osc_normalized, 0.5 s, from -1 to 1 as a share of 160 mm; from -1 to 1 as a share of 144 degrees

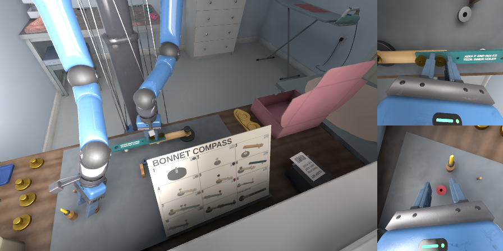R 544 -384 71, 15 -47 -87, -95 -31 0, 45. L 381 -75 69, 0 0 -100, -42 -91 0, 27. Base. Camera 855 -206 689, -54 38 -75, 53 85 4

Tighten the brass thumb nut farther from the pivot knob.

[0.000, 0.000, 0.000, 0.000, 0.000, 0.000, 0.03, -0.001, -0.003, 0.006, -0.001, 0.000, -0.020, 0.11, 0.000, 0.000, 0.000]
